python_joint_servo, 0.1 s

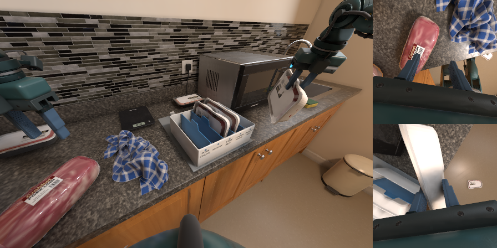R joints 130 44 -122 61 -68 86 29, 581 -393 1159, 25 0 -97, -29 -95 -8, 30. L joints 145 73 -114 118 117 -108 46, 329 328 1136, 1 0 -100, 0 -100 0, 59. Torso joints 381. Base. Head 1 37. Camera 117 1 1324, 80 2 -60, 2 -100 0
right.servo_j([2.262, 0.774, -2.137, 1.071, -1.179, 1.506, 0.505])
right.gripper.move(0.030)
left.servo_j([2.533, 1.273, -1.988, 2.058, 2.049, -1.883, 0.803])
left.gripper.move(0.059)
torso.move(0.381)
base.move(0.000, 0.000, 0.000)
head.move(0.023, 0.638)

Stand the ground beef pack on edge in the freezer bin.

right.servo_j([2.309, 0.733, -2.130, 1.117, -1.211, 1.563, 0.433])
right.gripper.move(0.025)
left.servo_j([2.534, 1.276, -1.988, 2.060, 2.049, -1.884, 0.803])
head.move(0.022, 0.636)
